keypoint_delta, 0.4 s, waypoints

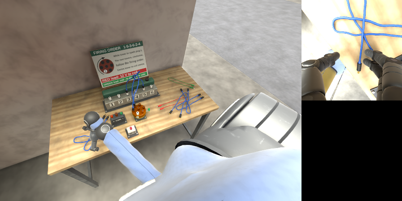R -329 859 360, -9 99 -7, 25 9 96, 70, tips 0 -47 175, 15 46 177, -15 46 177. Base. Head -38 50. Camera 899, 0 77 64, 100 0 0

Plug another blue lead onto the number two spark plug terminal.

R492515505516498493513502484t500500500i500500500m500500500 B500500500
